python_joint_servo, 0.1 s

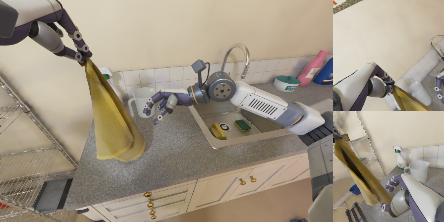R joints 75 56 -62 122 99 -45 59, 448 -34 235, -32 75 -58, 92 40 0, 40, tips 15 20 125, 24 74 126, 6 74 125, -10 40 66, -21 39 59. L joints 123 53 -70 133 66 -77 69, 449 102 432, 61 -21 -77, -72 25 -64, 0, tips 15 -38 126, 25 -50 126, 8 -51 127, -10 -43 56, -22 -42 51. Torso joints 693. Base. Head -11 39. Camera 134 -17 506, 76 -16 -63, -20 -98 0
right.servo_j([1.314, 0.976, -1.090, 2.137, 1.722, -0.788, 1.032])
right.gripper.move(0.040)
right.move_thumb(0.015, 0.020, 0.125)
right.move_index(0.024, 0.074, 0.126)
right.move_middle(0.006, 0.074, 0.125)
right.move_ring(-0.010, 0.040, 0.066)
right.move_little(-0.021, 0.039, 0.059)
left.servo_j([2.142, 0.925, -1.221, 2.315, 1.152, -1.342, 1.198])
left.gripper.move(0.000)
left.move_thumb(0.015, -0.038, 0.126)
left.move_index(0.025, -0.050, 0.126)
left.move_middle(0.008, -0.051, 0.127)
left.move_ring(-0.010, -0.043, 0.056)
left.move_little(-0.022, -0.042, 0.051)
torso.move(0.693)
base.move(0.000, 0.000, 0.000)
head.move(-0.201, 0.680)

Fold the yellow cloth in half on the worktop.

right.move_thumb(0.015, 0.019, 0.125)
left.move_thumb(0.017, -0.058, 0.119)
left.move_index(0.022, -0.042, 0.123)
left.move_middle(0.005, -0.040, 0.122)
left.move_little(-0.021, -0.041, 0.051)
